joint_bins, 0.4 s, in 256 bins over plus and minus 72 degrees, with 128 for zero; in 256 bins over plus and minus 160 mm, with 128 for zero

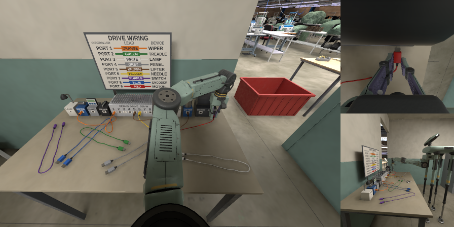R joints -8 103 96 67 -102 -88 -58, 809 -270 56, 4 0 -100, 0 -100 0, 18. Torso joints 604. Base. Head 0 40. Camera 241 0 544, 77 0 -64, 0 -100 0

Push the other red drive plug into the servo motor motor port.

130 127 128 123 129 127 130 0 128 128 128 128 128 128
